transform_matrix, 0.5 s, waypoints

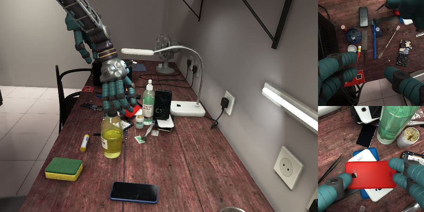R 794 245 46, 35 -25 -90, -54 -84 2, 91, tips 0 -58 231, 37 49 233, 0 61 235, -37 124 232. L 625 485 221, 31 -12 -94, -35 -94 1, 58, tips 0 44 232, 37 -42 235, 0 -42 235, -37 -163 208. Camera 656 -742 525, 26 86 -43, 97 -25 9
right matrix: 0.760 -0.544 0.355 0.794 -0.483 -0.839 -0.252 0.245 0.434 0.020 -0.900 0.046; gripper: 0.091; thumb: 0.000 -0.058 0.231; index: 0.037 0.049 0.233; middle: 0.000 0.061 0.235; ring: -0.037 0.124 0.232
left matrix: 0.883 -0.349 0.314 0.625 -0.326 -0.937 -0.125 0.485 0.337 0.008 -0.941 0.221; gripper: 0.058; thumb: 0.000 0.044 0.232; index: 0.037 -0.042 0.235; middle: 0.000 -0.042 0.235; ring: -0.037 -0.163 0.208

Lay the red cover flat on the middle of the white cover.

right matrix: 0.761 -0.543 0.356 0.793 -0.481 -0.840 -0.253 0.244 0.436 0.021 -0.900 0.044; gripper: 0.076; thumb: 0.000 -0.052 0.231; middle: 0.000 0.053 0.234
left matrix: 0.883 -0.349 0.314 0.625 -0.327 -0.937 -0.125 0.485 0.338 0.008 -0.941 0.221; ring: -0.037 -0.165 0.207
